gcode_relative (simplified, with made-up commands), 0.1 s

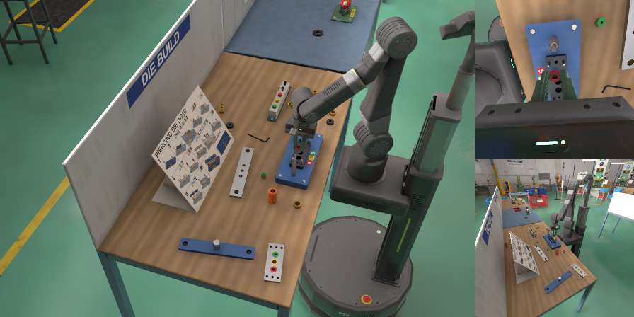R 320 87 152, 0 0 -100, 100 -1 0, 19. Base. Camera 82 1444 1493, 24 -65 -72, -95 -32 -2

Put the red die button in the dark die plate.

G91 G1 X0.6 Y-10.7 Z-16.0 A0.0 B0.0 C0.0 S0.0
